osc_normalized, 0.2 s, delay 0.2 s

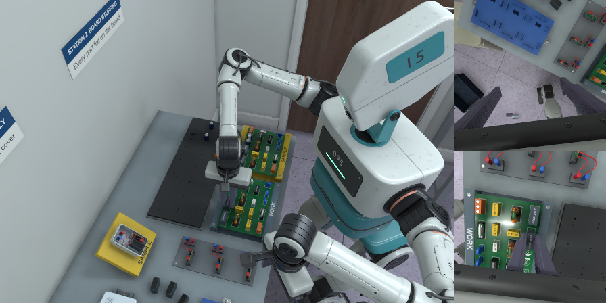R 430 -103 42, 0 0 -100, 82 -57 0, 16. L 436 251 190, 0 0 -100, 0 -100 0, 128. Base. Camera 659 508 1040, -23 -62 -75, -94 34 0

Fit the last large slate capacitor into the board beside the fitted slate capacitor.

[0.000, -0.003, -0.031, 0.000, 0.000, 0.000, 0.83, 0.000, 0.000, 0.000, 0.000, 0.000, 0.000, -1.00, 0.000, 0.000, 0.000]
